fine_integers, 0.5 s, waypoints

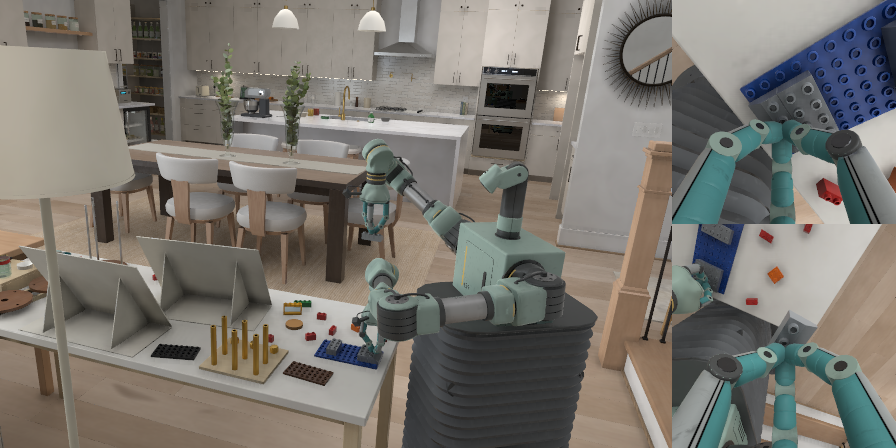R 329 -270 343, 0 0 -100, -56 -83 0, 0, tips 0 -7 147, 6 5 147, -6 5 147. L 362 -63 40, 2 -1 -100, 87 -49 2, 0, tips 0 6 146, 5 -6 146, -6 -6 146. Base. Camera 799 1227 833, -22 -93 -29, -98 21 5
32867,-26991,34345,-30039,9179,84,0,0,-673,14706,560,451,14671,-617,483,14672,36171,-6329,3973,27009,15750,162,0,0,567,14620,468,-554,14603,-628,-596,14598,0,0,0

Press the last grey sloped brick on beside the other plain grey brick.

33032,-27038,34307,-30045,9177,103,0,0,394,14134,-602,-337,13929,588,-331,13911,36170,-6354,4046,27163,15802,13,0,0,-322,14208,-619,325,13947,453,223,14003,-5,-7,1
